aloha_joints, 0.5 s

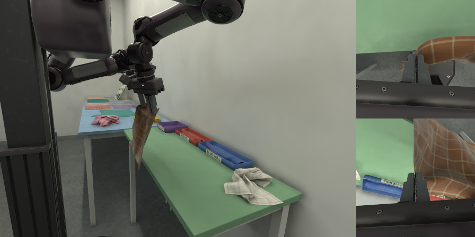R joints 78 25 -104 137 -82 -39 -10, 277 -44 250, 27 15 -95, -51 86 -1, 2. L joints -33 -3 -10 143 -64 -101 60, 279 116 252, 27 1 -96, -13 -99 -4, 2. Torso joints 872. Base. Camera 69 -702 365, 42 88 -21, 91 -42 3
[-0.568, -0.057, -0.180, 2.492, -1.122, -1.768, 1.050, 0.02, 1.366, 0.442, -1.817, 2.385, -1.426, -0.679, -0.183, 0.02, 0.872, 0.000, 0.000, 0.000]

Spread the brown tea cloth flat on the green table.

[-0.567, 0.070, -0.191, 2.381, -1.158, -1.661, 1.203, 0.00, 1.279, 0.471, -1.915, 2.292, -1.256, -0.736, -0.368, 0.00, 0.872, 0.000, 0.000, 0.000]
